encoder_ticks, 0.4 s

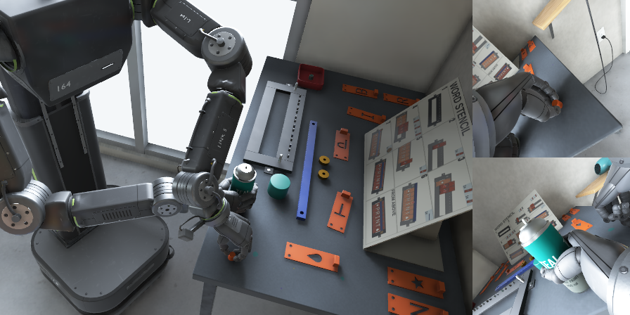R joints 26 13 -52 91 -152 13 -96, 520 130 62, 4 99 -15, 100 -4 0, 20, tips 13 22 103, 18 57 104, 4 53 104, -10 59 101, -23 69 91. L joints 92 -1 -122 70 63 -69 110, 599 -19 18, 0 0 -100, -91 -42 0, 7, tips 13 -29 104, 21 -50 105, 4 -46 105, -8 -33 51, -17 -33 46. Torso joints 736. Base. Camera 797 -401 776, -36 59 -73, 77 62 12
2340,2199,1459,3078,320,2200,961,20,13,22,103,18,57,104,4,53,104,-10,59,101,-23,69,91,3092,2033,663,2843,2767,1267,3301,7,13,-29,104,21,-50,105,4,-46,105,-8,-33,51,-17,-33,46,736,0,0,2048

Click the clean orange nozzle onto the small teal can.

2339,2199,1459,3077,320,2200,960,5,14,49,94,17,42,100,4,50,103,-10,54,100,-23,65,91,3098,2034,667,2844,2772,1263,3296,0,14,-44,99,19,-41,102,4,-40,102,-8,-34,48,-18,-34,43,736,0,0,2048
